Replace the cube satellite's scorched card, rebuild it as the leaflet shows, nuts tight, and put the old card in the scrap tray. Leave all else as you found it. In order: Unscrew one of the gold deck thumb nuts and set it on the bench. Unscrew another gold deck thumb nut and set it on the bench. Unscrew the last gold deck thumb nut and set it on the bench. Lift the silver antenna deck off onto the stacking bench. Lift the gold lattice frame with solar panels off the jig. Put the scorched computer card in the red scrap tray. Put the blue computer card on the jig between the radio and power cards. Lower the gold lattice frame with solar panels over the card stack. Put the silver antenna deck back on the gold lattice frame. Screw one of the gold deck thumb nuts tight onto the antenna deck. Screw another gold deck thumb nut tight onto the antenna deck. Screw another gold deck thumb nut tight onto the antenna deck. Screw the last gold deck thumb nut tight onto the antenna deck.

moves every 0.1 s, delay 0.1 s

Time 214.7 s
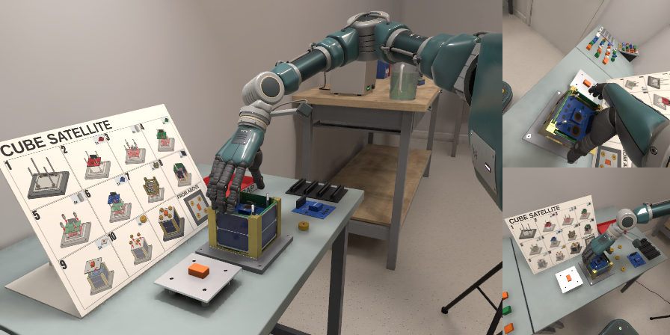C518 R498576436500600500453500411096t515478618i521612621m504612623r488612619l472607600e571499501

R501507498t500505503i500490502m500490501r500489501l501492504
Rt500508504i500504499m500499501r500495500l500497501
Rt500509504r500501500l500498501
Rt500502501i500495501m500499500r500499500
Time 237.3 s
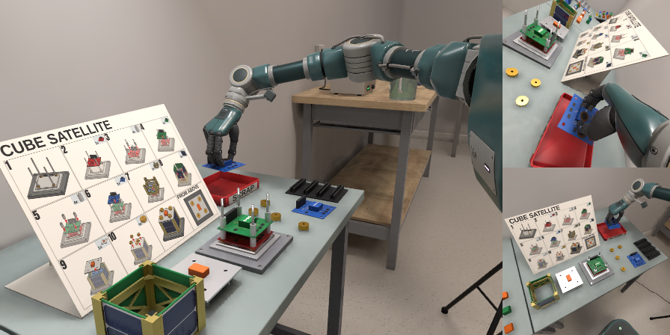C518 R483579509501600500436500423024t515527624i524567625m507567625r490543556l478541551e570512502

R500518503e496517497
R501507499
hold
hold
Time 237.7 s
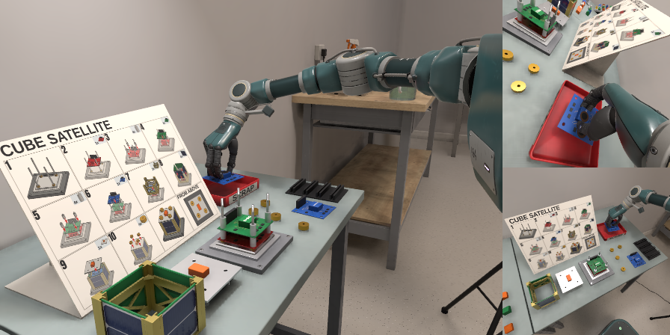C518 R482588512500600500435500424024t515527624i524567625m507567625r490543556l478541551e567519500

hold
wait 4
R502498498
hold
hold
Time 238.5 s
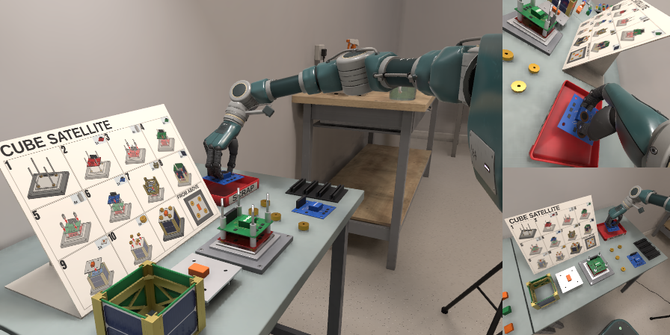C518 R482587512500600500435500424024t515527624i524567625m507567625r490543556l478541551e568518501

hold
R501504498
R501509498
R501512499
R501512499
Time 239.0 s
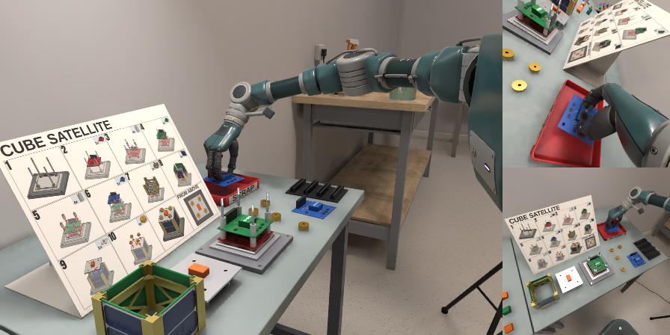C518 R482589512500600500435500424024t515527624i524567625m507567625r490543556l478541551e567519500

R501513499
R501512498
R501511498
R501509498t502517495i499492498m499491497
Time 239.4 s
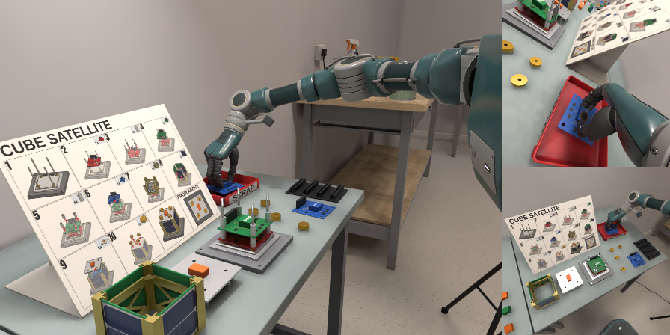C518 R482595512500600500435500424024t515527624i524567625m507567625r490543556l478541551e566523500

R501506498t501506499i500497499m500497499
R501502499t500499500i500501500m500501500
Rt500499500i500501500m500501500
Rt500498500i500502500m500502500
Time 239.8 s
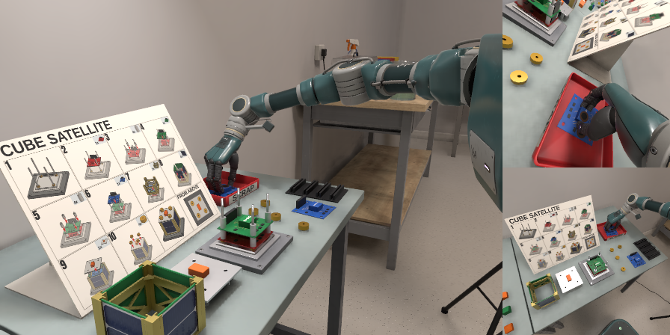C518 R482598512500600500435500424027t516526624i524568625m506567625r490543556l478541551e565524499

Rt500498500i500502500m500502500
Rt499496500i500504500m500505500r500499501l500499501
Rt499495500r500499502l501498503
Rt499495500r500498506l501498505
Rt499496500r500499504
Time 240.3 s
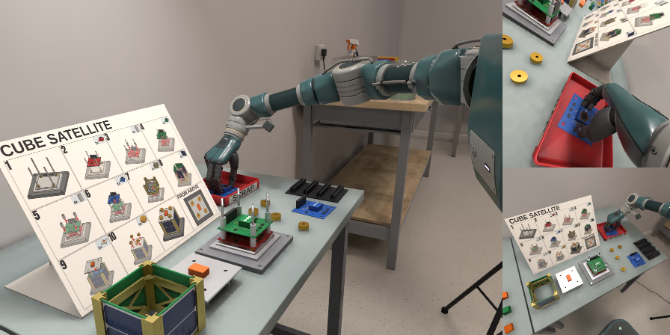C518 R482598512500600500435500424035t515522624i524572625m506572625r490542557l478540552e565524499

Rm500501500r500497504
Ri500501500r500498503l500500502
Rr500499503
Rt500500501l500500502
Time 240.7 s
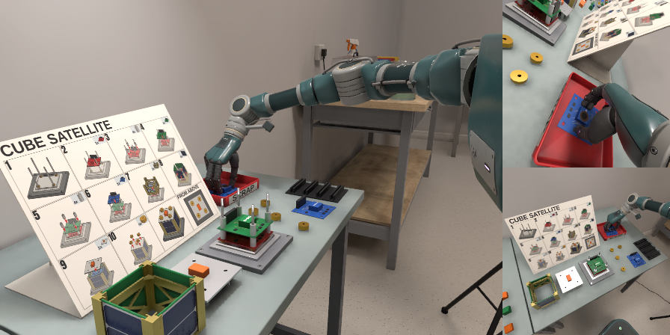C518 R482598512500600500435500424039t515519624i524573625m506573625r490539563l478539556e565524499

Rm500499500r500501503l501500502
Rt501507499i499497500m500496499r500501501l501500501
Rt501502500i499500500m499500500r500501501l500500501
Ri500501500m500501500l500500501
hold
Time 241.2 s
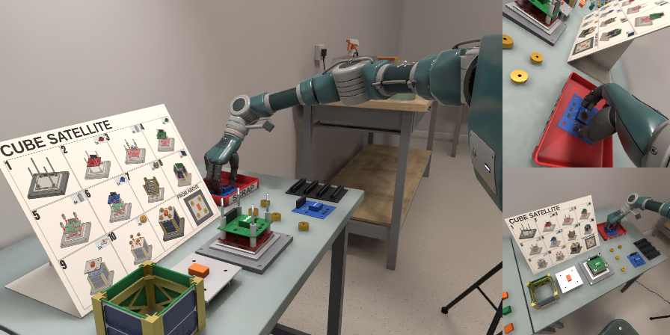C518 R482598512500600500435500424034t515522624i523572625m506571625r490540565l479539559e565524499

R501497498t500498500
R501488498
R502478498t500498500i500501500m500501500
R505473496500500500500
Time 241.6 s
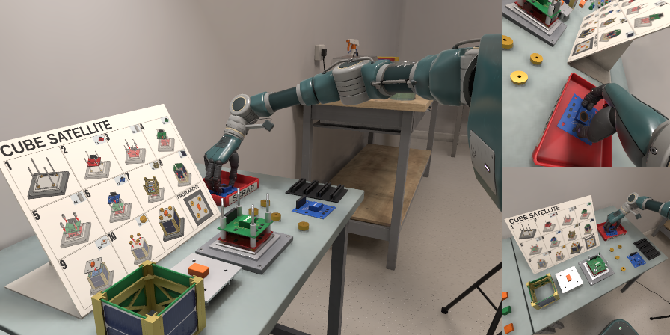C518 R482596512500600500435500424038t515520624i524574625m506573625r490540566l478539560e566523499

R510475494m500501500
R524482487500499500500
R538489481500498500500
R549493476499497500500
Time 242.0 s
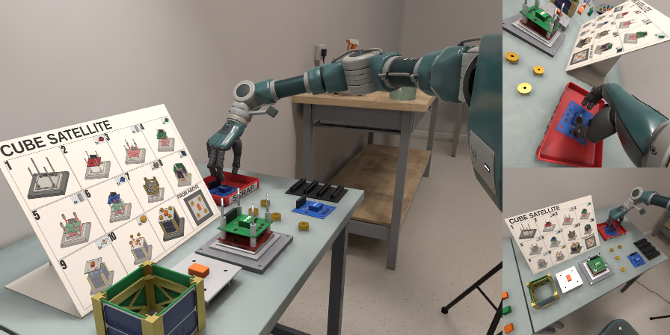C518 R486587510500600501435500424040t515519624i524574625m506574625r490540566l478539560e574518503

R551496474499497500500
R551498473499496500500
R551499473500496499500
R551500473499496499500
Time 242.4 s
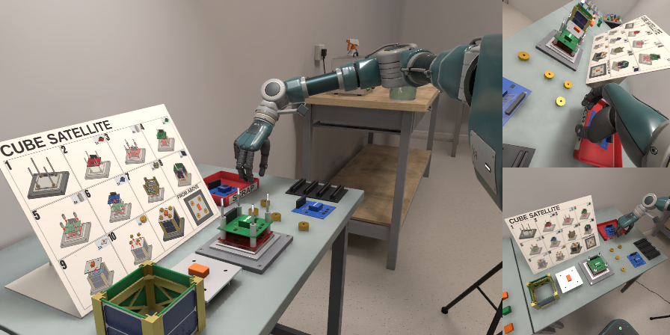C518 R506585500499600500439500421040t515519624i524574625m506574625r490540566l478539560e596516509

R551501474499496499500
R551502474499497500500
R550503475500497500500
R544506477500497499500
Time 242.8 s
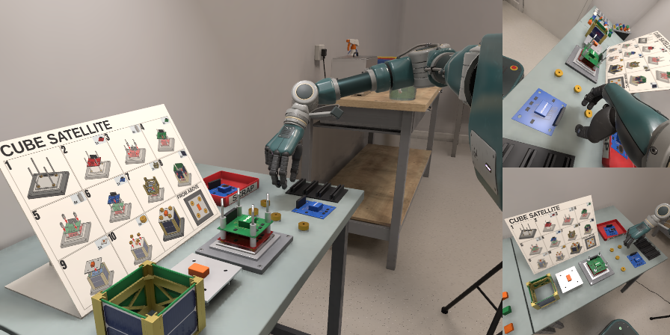C518 R526586490500600500443500418040t515519624i524574625m506574625r490540566l478539560e616516509

R535509482
R521513489
R510515495499499500500
R502511498
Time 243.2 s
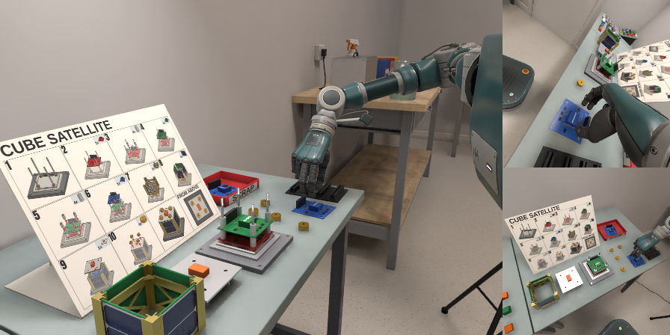C518 R541589483500600501445501417040t515519624i524574625m506574625r490540566l478539560e629516506

hold
hold
hold
hold
hold
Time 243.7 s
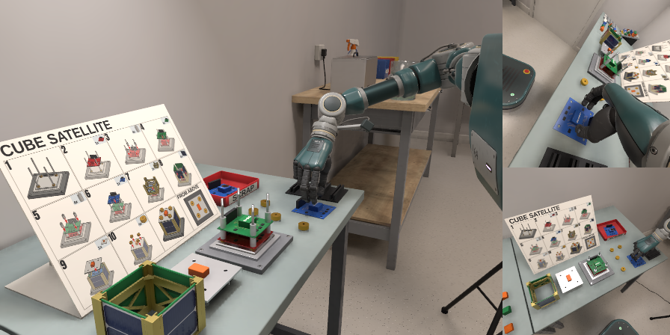C518 R541592483500600500445500416040t515519624i524574625m506574625r490540566l478539560e628516506

hold
R500500499
hold
R500500499
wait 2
R501506499
R501512499
R501516499
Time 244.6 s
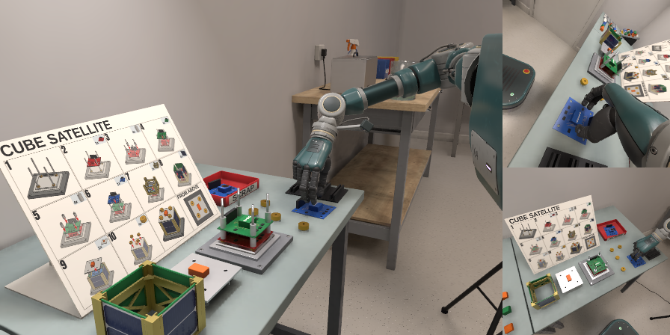C518 R541593483500600500445500416040t515519624i524574625m506574625r490540566l478539560e628516506

R501513499
R501508499
hold
hold
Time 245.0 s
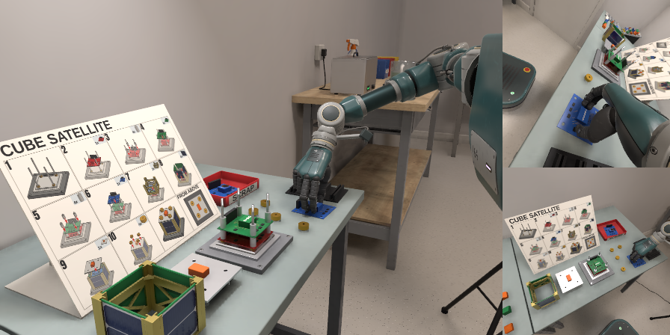C518 R541598483500600500446500416040t515519624i524574625m506574625r490540566l478539560e626517507

Rt500503500i500498500m500497500
Rt500509500i500492500m500492500
Rt500512500i500489500m500488500
Rt500512500i500489500m500490500
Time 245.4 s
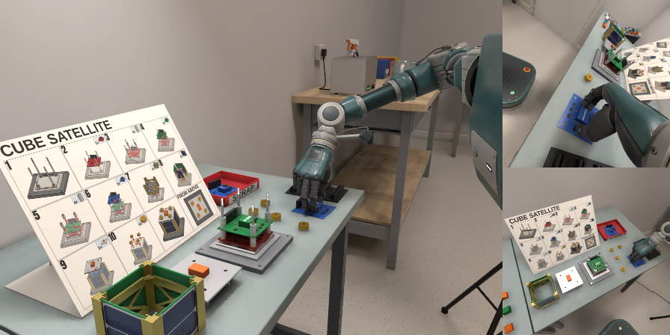C518 R541598483500600500445500416031t515524625i524569625m506569625r490540566l478539560e626517507

Rt500505498i499500499m500499498r500500499l500500499
R501501499t501514495i499497498m499496496r500500497l501500497
Rt502521492i498493497m499492495
Rt502519494r500500497l501501497
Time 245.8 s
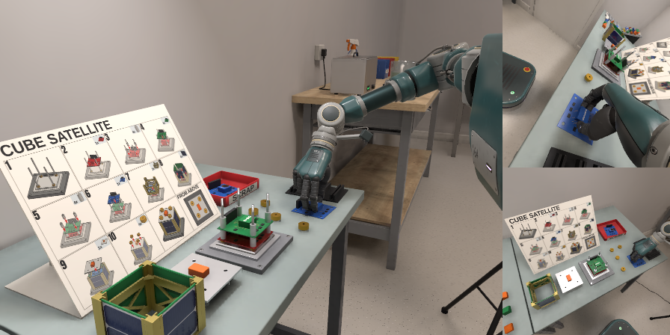C518 R541598483500600500445500416025t515527624i524568625m506568625r490540564l479539558e626517507

Rt502520494i499489497m500488496r500500497
Rl500500498
Rr500500497l500500498
Rt501520494l500500498
R500494499
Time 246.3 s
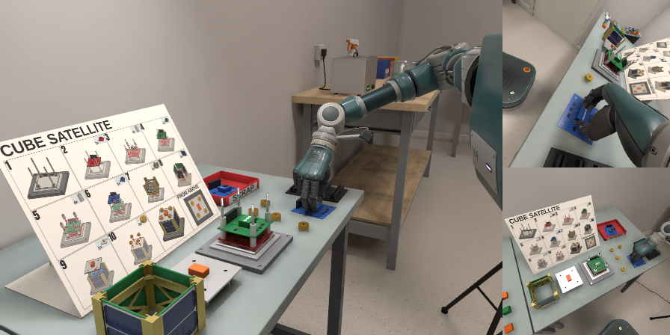C518 R541598483500600500445500416025t516528624i524567625m506567625r490540560l479540554e626517507

R500485498500499500500m499489497r500501498l500501498
R497472495
R492461488
R485457481500499500500r500501499l500501499
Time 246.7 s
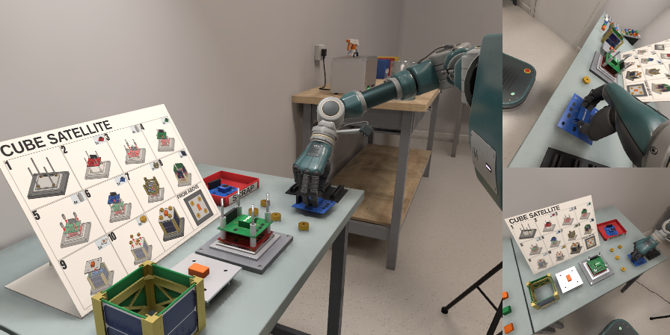C518 R541593482500600500446500416025t515527624i524567625m506567625r490541558l478541552e627516507

R478460473500498500500
R473465467
R470470463500498500500r499501499
R469474461500498500500
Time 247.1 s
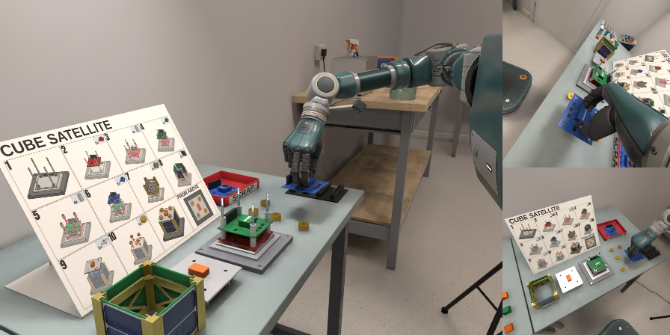C518 R532577473500600500448500415024t515527624i524567625m506567625r490542557l478542551e621516508

R468477461500498500500
R467480460500498500500
R467482460500498500500
R466484459500498500500
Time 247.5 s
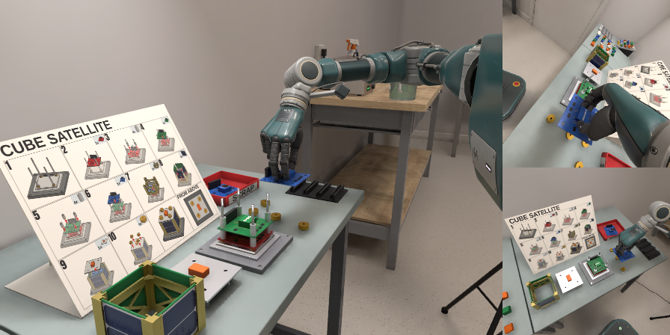C518 R519568458501600500450500413024t515527624i524567625m506567625r490542556l478542551e604515509

R466485459500498501500
R468491460500498501500
R472500465
R480509474
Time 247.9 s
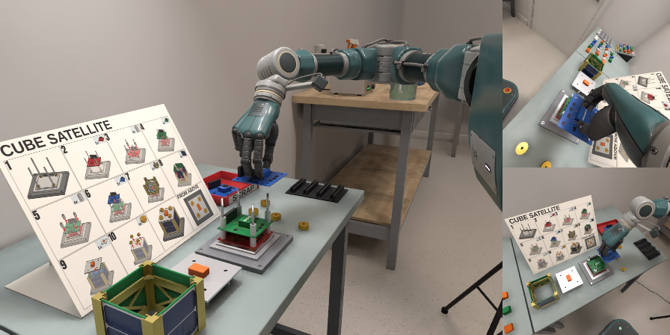C518 R505563442501600500453501412024t515527624i524567625m506567625r490542556l478542551e583514507

R490515486
R498514495
hold
hold
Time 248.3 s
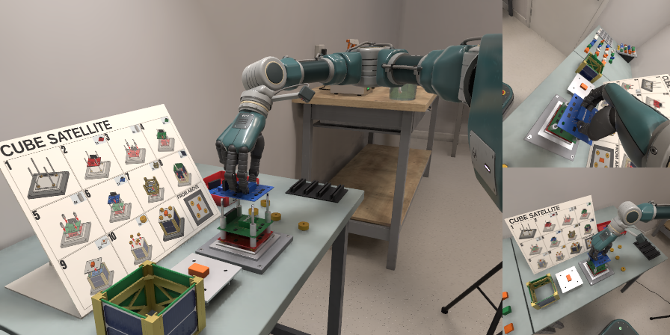C518 R499567435501600500453500412024t515527624i524567625m506567625r490542556l478542551e575516504

hold
hold
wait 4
Rt500520494m500489496
R501500498
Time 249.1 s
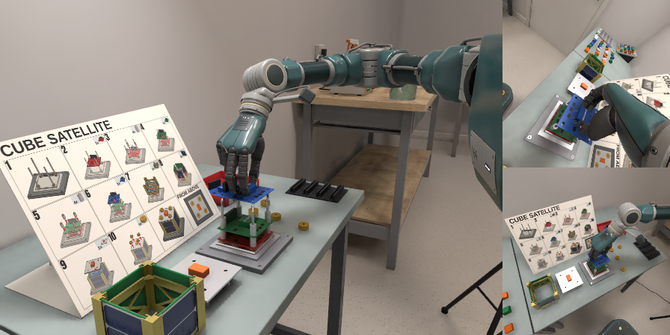C518 R499568435500600500453500412025t515527624i524567625m506567625r490542556l478542551e575516504

hold
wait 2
R501499499500499500500
R501500499500498501500
R501501499501498502500
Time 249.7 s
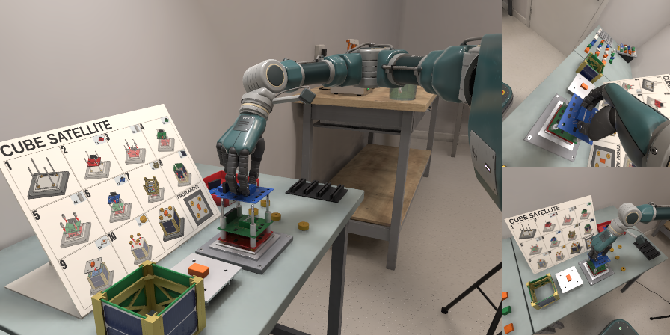C518 R499568435500600500453500412025t514527624i524567625m506567625r490542556l478542551e575516504

R501503498
R501505498
R501506499
R501506499
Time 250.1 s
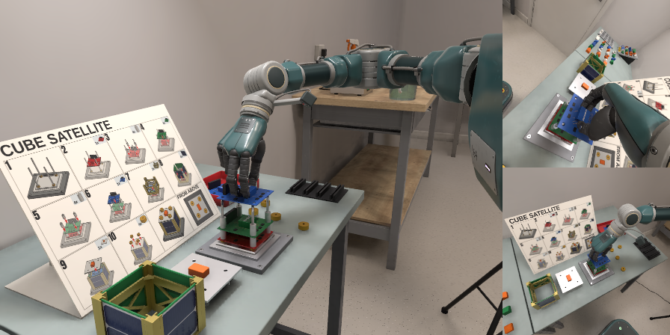C518 R499569435499600501455500411025t514527624i524567625m506567625r490542556l478542551e576517504

R501507499
R501499499
Rt502522493i499492498m500491496
hold
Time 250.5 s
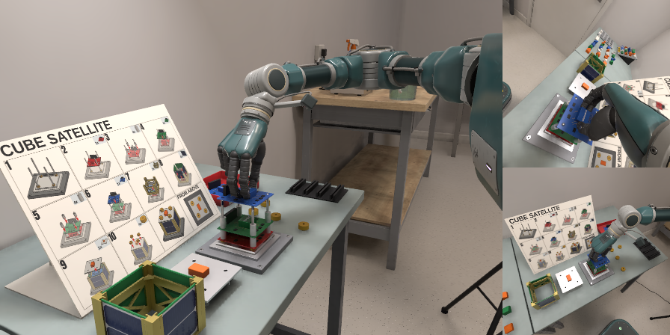C518 R499570435498600500455499411025t514526624i523566624m506566625r490542556l478542551e576518504

hold
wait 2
R500501498
hold
R501501498500499500500
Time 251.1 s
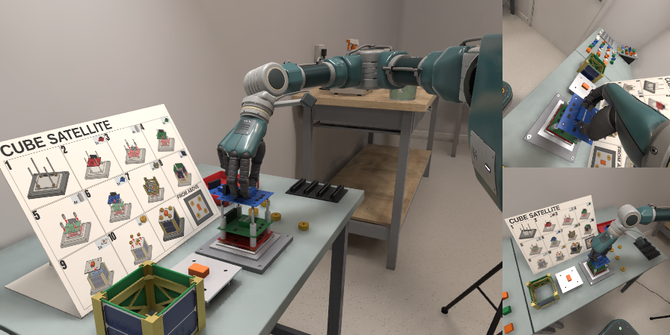C518 R499570435498600501455500411024t515527624i524566624m507566624r490542556l478542551e576517504

R502501498500498500500
hold
R503501499500500500500
R502501500500501500500
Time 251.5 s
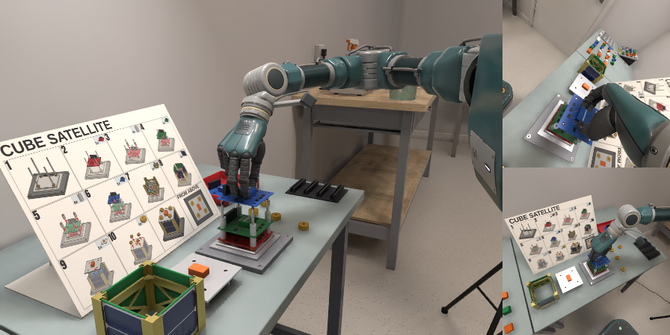C518 R499570435498600500456499410024t515527624i523566624m507566624r490542556l478542551e575518504

R501501501500502500500
R500501500501502500500
hold
R500501499
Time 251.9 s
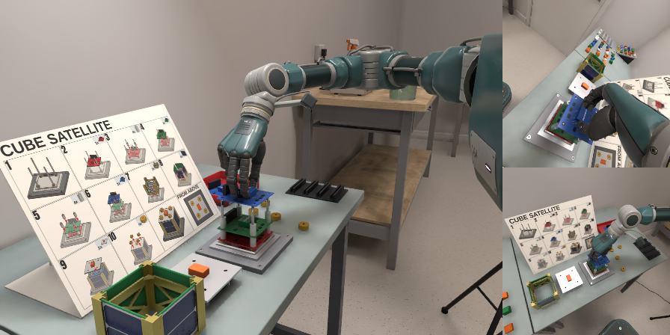C518 R499570435498600500454499411024t515527624i524567624m507567625r490542556l478542551e576518504

R501501498500499499500
hold
hold
hold
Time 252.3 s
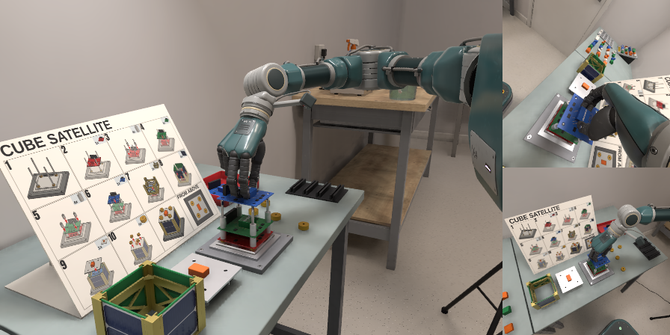C518 R499570435499600500454499411024t515527624i524567624m507567625r490542556l478542551e576518504

hold
R501502498
R501504498
R501506498
R501507499501499500500
R500500499500500500500
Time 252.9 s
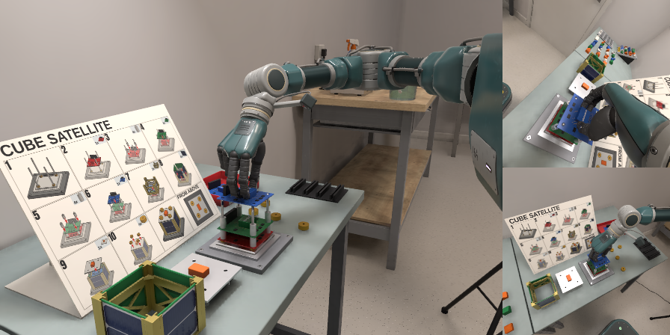C518 R499570435498600499454499411025t515526624i524566624m507566624r490542556l478542551e576518504

R501499499501500500500
hold
hold
Rt503522493m499491497
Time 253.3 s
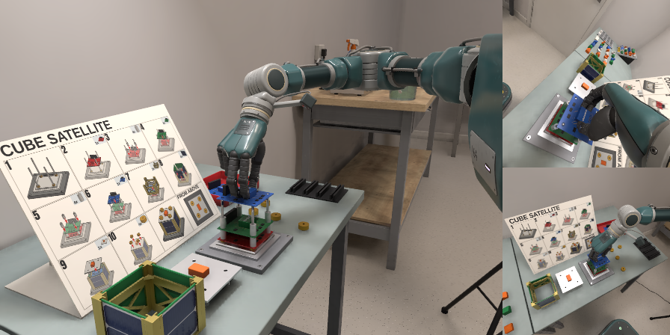C518 R499570435498600500454499411025t515526624i524566624m507566624r490542556l478542551e576518504

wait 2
R500500498
R499501498501499500500
R499501498
R500501497501498500500
R502501497
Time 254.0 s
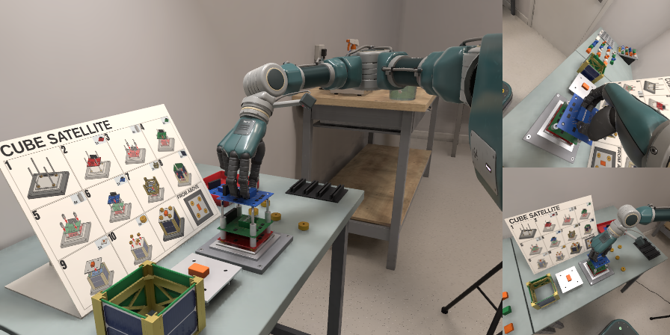C518 R499570435498600500455499411025t515526624i524566624m506566624r490542556l478542551e575518504

R503499498
R503499499500502500500
R503499500500503500500
R502499501500503500500
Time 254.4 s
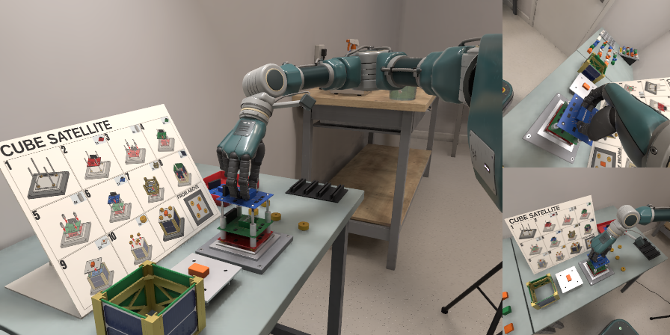C518 R499570435498600501456500410025t515527624i523567625m506566625r490542556l478542551e575518504

R500499501
R500499499
R500499498500499500500
R501499497500498500500
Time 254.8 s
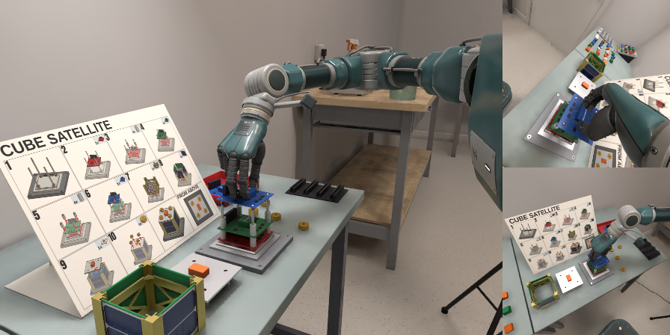C518 R499570435499600501453500412025t515527624i524567625m506567625r490542556l478542551e576518504

hold
hold
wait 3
R501501498
R501503499
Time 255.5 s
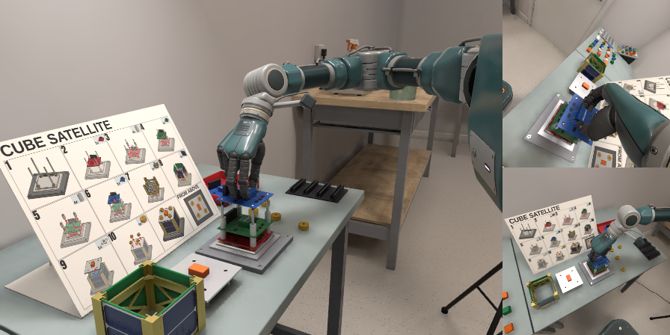C518 R499570435499600501455500411025t515527624i523567625m506567625r490542556l478542551e575518504

R501505499
R501504499
hold
hold
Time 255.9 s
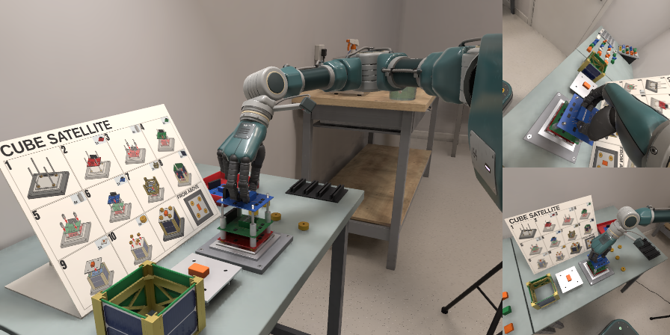C518 R499572435499600501455500411025t515527624i524567625m506567625r490542556l478542551e575519504

hold
R500500499
R500501499
R500502499
R500504499
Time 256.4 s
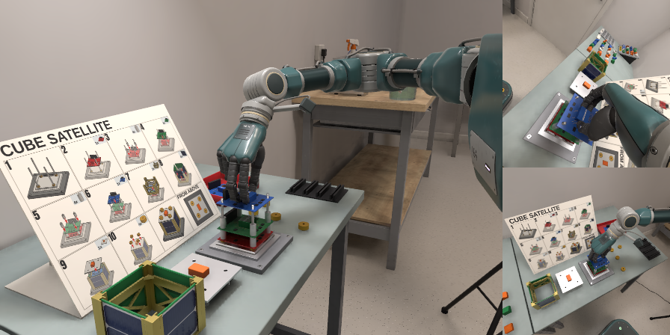C518 R499572435499600501455500411025t515527624i524567625m506567625r490542556l478542551e575519504

R500505499t501521494
R500506499
R501506499
R501506498
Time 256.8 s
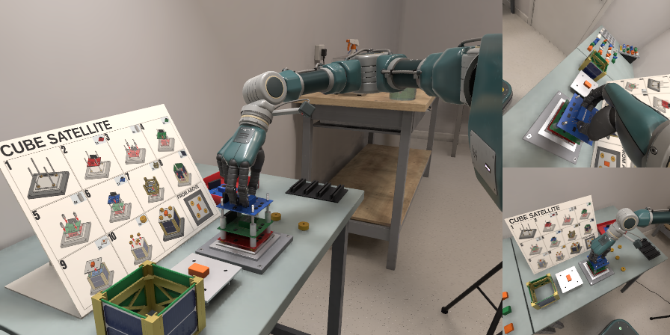C518 R499574435499600501455500411025t515527624i524567625m506567625r490542556l478542551e575520504

R501505498
R500505499
R500506499
R501506499
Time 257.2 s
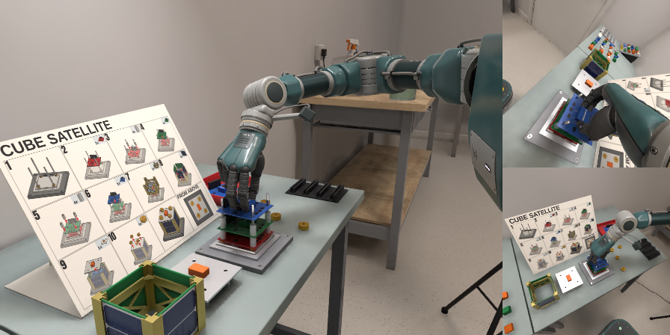C518 R499577435499600501455500411025t515527624i524567625m506567625r490542556l478542551e575521504

R501506498
R501505499
R501505499
hold
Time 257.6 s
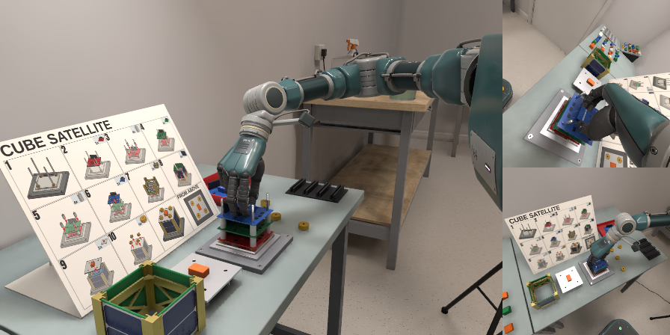C518 R499579435499600501455500411025t515527624i524567625m506567625r490542556l478542551e575522504

hold
R500501499t500513497i499494499m500494498
R500500499t500502500i500499500m500499500
Rt500499500i500501500m500501500
Rt500499500i500501500m500502500
Rt500498500i500502500m500502500
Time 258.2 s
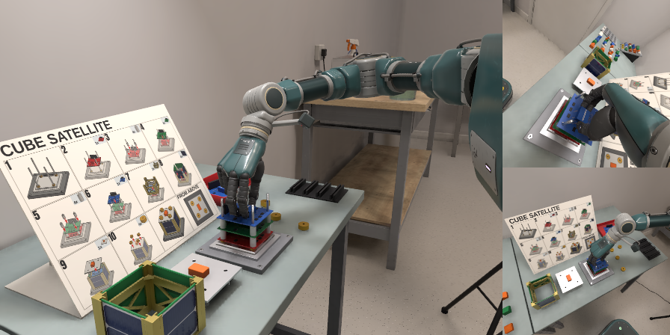C518 R499579435499600501455500411028t515525624i524569625m506568625r490542556l478542551e575522503

Rt500498500i500503500m500502500
Rt500496500i500504500m500503500
Rt500495500i500501500
hold
R501494499t500496500
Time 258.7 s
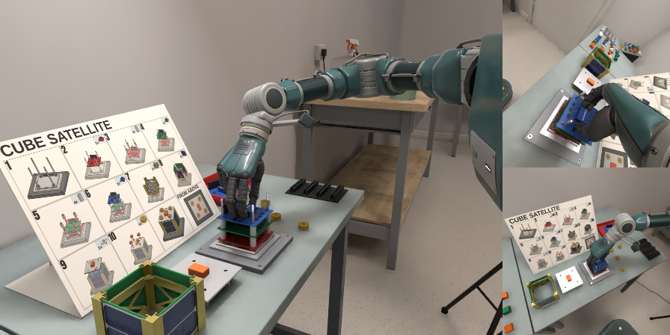C518 R499579435499600501455500411034t515523624i524572625m506572625r490542556l478542551e575522503

R501483499
R501473498m500501500r500499502l500499501e501489501
R501470497t500501500i500501500r501497503l500500503e499486500
R497473490i500502500r500499506l500499504
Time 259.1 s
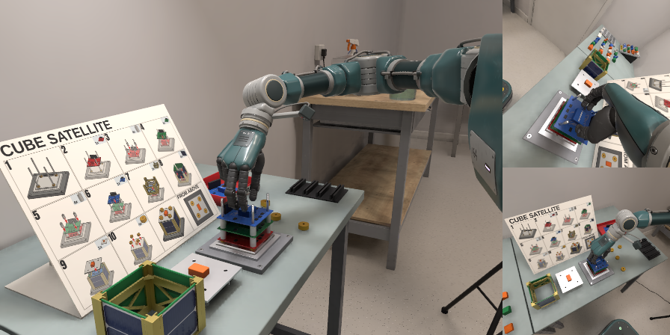C518 R499574435499600501455500411037t515519624i524571625m506572625r490542557l478541551e575520504

R490481478r500499504
R483489464r500500503l501498505
R478494454r500500502l501498503
R476496450500501500500r500500502l501499503e457495475
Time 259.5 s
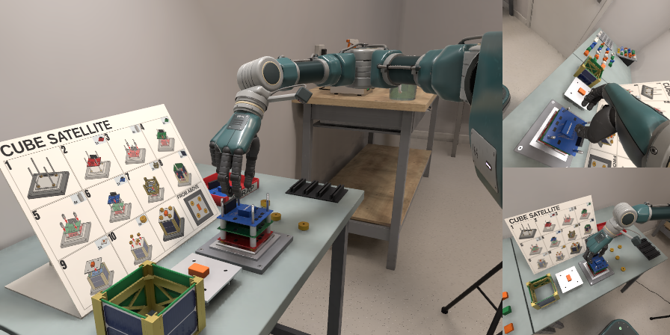C518 R495566428499600501455500411037t515520624i524573625m506573625r490540562l478540556e568516501

R476497449r500500502e457494471
R476498449500501500500r500500502e459496469
R476499449r500500502e460499465
R476500449499501500500e463500463
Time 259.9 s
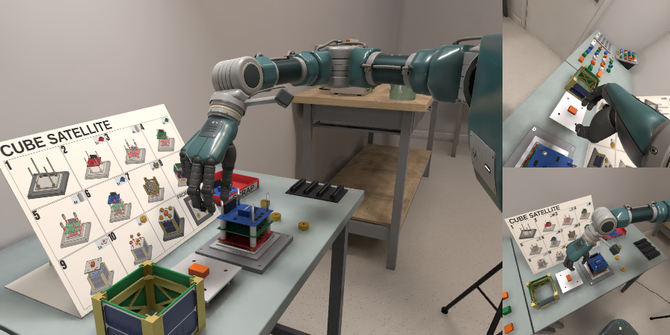C518 R485565408499600501454500411037t515520624i524573625m506573625r490540565l479539559e550514489

R476501449e465499460
R476501449e467501458
R476502449500500500500e470503456
R478505453e474504457
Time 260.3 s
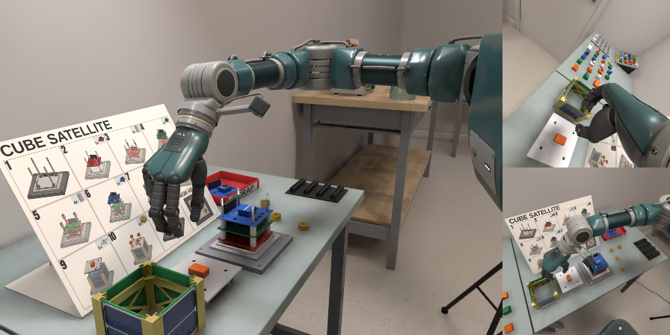C518 R475565387500600500453500412037t515520624i524573625m506573625r490540566l479539559e536514473

R481508460e480503462
R487511472500501501500
R494514486
R499513496
